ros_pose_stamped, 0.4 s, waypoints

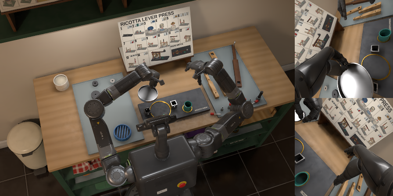R 486 -359 182, 0 1 -100, 97 26 0, 96, tips 15 -12 123, 21 106 124, 4 106 125, -13 107 122, -28 104 102. L 514 -124 162, -9 13 -99, -60 78 16, 0, tips 15 -41 124, 23 -52 125, 6 -51 125, -10 -43 55, -22 -42 51. Base. Camera -415 263 1708, 48 -18 -86, -34 -94 1
right_pose: {position: {x: 0.4861, y: -0.3587, z: 0.1821}, orientation: {x: -0.610, y: -0.792, z: -0.002, w: 0.003}}
right_gripper: {position: 0.0960}
right_thumb: {thumb_x: 0.0150, thumb_y: -0.0121, thumb_z: 0.1231}
right_index: {index_x: 0.0211, index_y: 0.1057, index_z: 0.1242}
right_middle: {middle_x: 0.0040, middle_y: 0.1064, middle_z: 0.1253}
right_ring: {ring_x: -0.0125, ring_y: 0.1068, ring_z: 0.1216}
right_little: {little_x: -0.0282, little_y: 0.1044, little_z: 0.1022}
left_pose: {position: {x: 0.5141, y: -0.1236, z: 0.1615}, orientation: {x: 0.320, y: -0.944, z: -0.076, w: 0.022}}
left_gripper: {position: 0.0000}
left_thumb: {thumb_x: 0.0154, thumb_y: -0.0409, thumb_z: 0.1237}
left_index: {index_x: 0.0232, index_y: -0.0518, index_z: 0.1253}
left_middle: {middle_x: 0.0062, middle_y: -0.0508, middle_z: 0.1250}
left_ring: {ring_x: -0.0099, ring_y: -0.0428, ring_z: 0.0555}
left_little: {little_x: -0.0220, little_y: -0.0420, little_z: 0.0509}
base: {forward: 0.0000, left: 0.0000, turn_left: 0.000}

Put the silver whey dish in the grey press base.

right_pose: {position: {x: 0.4858, y: -0.3583, z: 0.1817}, orientation: {x: -0.610, y: -0.792, z: -0.001, w: 0.003}}
right_thumb: {thumb_x: 0.0149, thumb_y: -0.0120, thumb_z: 0.1231}
right_index: {index_x: 0.0211, index_y: 0.1056, index_z: 0.1242}
right_middle: {middle_x: 0.0039, middle_y: 0.1063, middle_z: 0.1253}
right_ring: {ring_x: -0.0126, ring_y: 0.1067, ring_z: 0.1216}
right_little: {little_x: -0.0282, little_y: 0.1043, little_z: 0.1022}
left_pose: {position: {x: 0.4688, y: -0.1791, z: 0.0995}, orientation: {x: 0.320, y: -0.945, z: -0.061, w: 0.019}}
left_thumb: {thumb_x: 0.0213, thumb_y: -0.0808, thumb_z: 0.0988}
left_index: {index_x: 0.0183, index_y: -0.0305, index_z: 0.1140}
left_middle: {middle_x: 0.0040, middle_y: -0.0317, middle_z: 0.1130}
left_ring: {ring_x: -0.0101, ring_y: -0.0430, ring_z: 0.0552}
left_little: {little_x: -0.0216, little_y: -0.0420, little_z: 0.0509}
base: {forward: -0.0001, left: 0.0000, turn_left: 0.000}
